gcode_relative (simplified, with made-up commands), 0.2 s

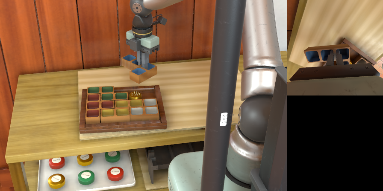R 515 217 922, 0 0 -100, -81 -59 0, 7. Camera -737 407 1622, 83 -13 -54, -16 -99 -1

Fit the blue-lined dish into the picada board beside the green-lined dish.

G91 G1 X-17.4 Y4.8 Z-1.2 A-0.3 B0.3 C16.0 S0.0
